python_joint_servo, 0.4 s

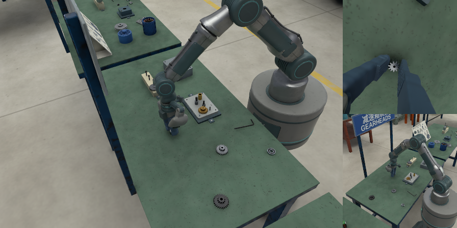R joints 29 39 98 12 46 -27, 539 -236 843, 2 15 -99, 17 97 15, 24. Torso joints 119. Base. Camera 1029 326 1717, -46 -53 -72, -71 70 -6
arm.servo_j([0.498, 0.676, 1.714, 0.202, 0.809, -0.470])
arm.gripper.move(0.024)
torso.move(0.119)
base.move(0.000, 0.000, 0.000)

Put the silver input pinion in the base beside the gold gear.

arm.servo_j([0.499, 0.638, 1.711, 0.195, 0.850, -0.459])
arm.gripper.move(0.015)
